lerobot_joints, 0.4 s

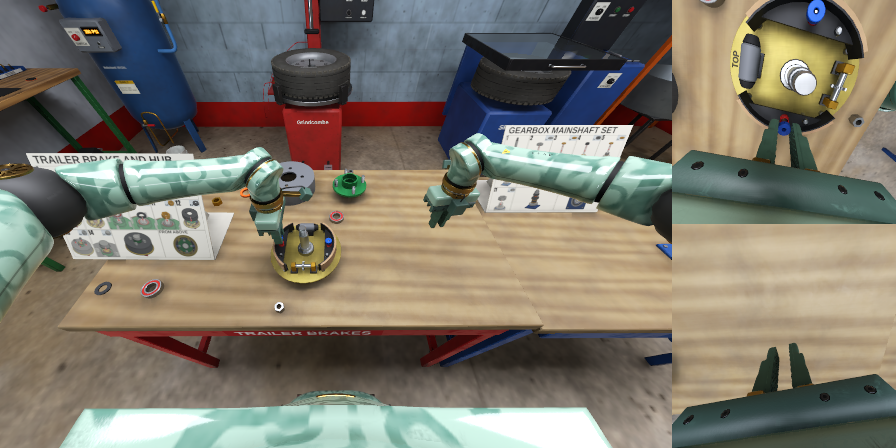R joints 89 43 -102 81 -118 87 4, 535 -282 107, 0 0 -100, 16 -99 0, 16. L joints 87 31 -99 91 -125 92 -55, 491 151 104, 0 1 -100, -100 -2 0, 17. Torso joints 370. Base. Head 0 50. Camera 132 0 582, 64 0 -77, 0 -100 0
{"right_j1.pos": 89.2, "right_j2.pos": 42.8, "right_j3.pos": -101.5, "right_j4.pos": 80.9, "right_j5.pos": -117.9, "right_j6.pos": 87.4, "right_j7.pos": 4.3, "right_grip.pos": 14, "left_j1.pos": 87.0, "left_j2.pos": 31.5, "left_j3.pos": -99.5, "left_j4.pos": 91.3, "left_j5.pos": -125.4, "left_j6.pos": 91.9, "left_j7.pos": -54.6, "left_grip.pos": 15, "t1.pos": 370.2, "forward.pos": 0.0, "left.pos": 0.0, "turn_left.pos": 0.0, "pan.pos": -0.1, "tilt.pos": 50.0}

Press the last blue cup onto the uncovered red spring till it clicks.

{"right_j1.pos": 89.2, "right_j2.pos": 42.8, "right_j3.pos": -101.5, "right_j4.pos": 80.8, "right_j5.pos": -117.8, "right_j6.pos": 87.4, "right_j7.pos": 4.3, "right_grip.pos": 14, "left_j1.pos": 86.0, "left_j2.pos": 31.6, "left_j3.pos": -99.3, "left_j4.pos": 91.1, "left_j5.pos": -125.6, "left_j6.pos": 90.8, "left_j7.pos": -54.5, "left_grip.pos": 0, "t1.pos": 370.2, "forward.pos": -0.1, "left.pos": -0.2, "turn_left.pos": 0.0, "pan.pos": -0.1, "tilt.pos": 50.0}
